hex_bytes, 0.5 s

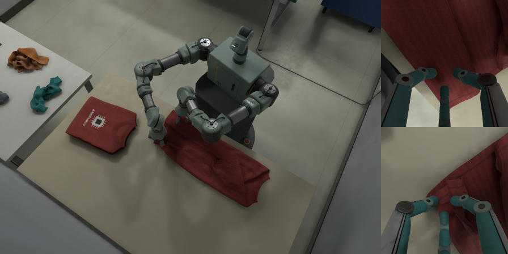R -147 1471 646, 0 100 0, 100 0 -5, 27, tips 0 -22 147, 19 11 146, -19 11 147. L -22 1469 771, -9 98 -15, -53 -18 -83, 34, tips 0 25 146, 21 -13 147, -22 -12 147. Base. Camera 1506, 2 90 44, 100 -2 0

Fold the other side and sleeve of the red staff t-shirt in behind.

7F1807802800800800CE4800800800800800800800800800816807806800800800C11800800800800800800800800800800800800
